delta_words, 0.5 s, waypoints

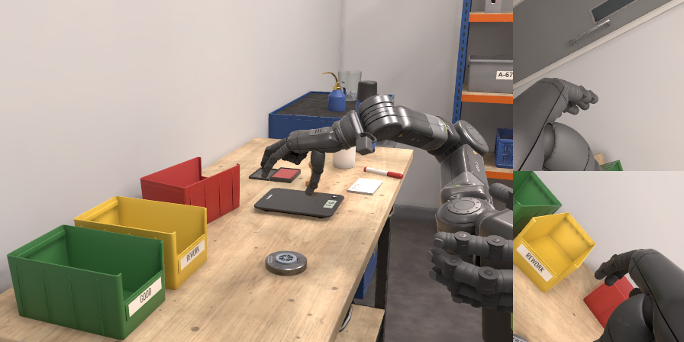R 60 349 1069, -39 90 21, -90 -41 10, 83, tips 15 -2 125, 24 96 126, 6 96 125, -10 40 66, -22 39 60. L 199 192 468, -73 -13 67, 68 -17 71, 96, tips 15 12 123, 21 -106 124, 4 -106 125, -13 -107 122, -28 -104 102. Camera 545, 0 29 96, 100 1 0

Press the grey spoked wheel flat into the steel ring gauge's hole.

R up 18 tipaway 2 cw 1 tipleft 3 close 1t500500500i500500500m500500500r500500499l500500500 L right 0
